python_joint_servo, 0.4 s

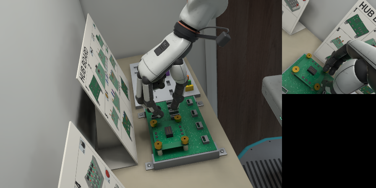R joints -24 -6 118 -20 37 6, 550 214 96, 0 0 -100, 97 26 0, 23, tips 21 44 176, 34 88 178, 9 89 178, -14 58 94, -31 56 84. Torso joints 393. Camera 528 809 561, 11 -82 -57, -99 -2 -17
arm.servo_j([-0.411, -0.099, 2.055, -0.344, 0.641, 0.109])
arm.gripper.move(0.023)
arm.move_thumb(0.021, 0.044, 0.176)
arm.move_index(0.034, 0.088, 0.178)
arm.move_middle(0.009, 0.089, 0.178)
arm.move_ring(-0.014, 0.058, 0.094)
arm.move_little(-0.031, 0.056, 0.084)
torso.move(0.393)

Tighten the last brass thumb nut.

arm.servo_j([-0.322, -0.110, 2.074, 0.079, 0.652, -0.550])
arm.move_index(0.034, 0.087, 0.178)
arm.move_middle(0.009, 0.090, 0.177)
arm.move_little(-0.030, 0.056, 0.085)
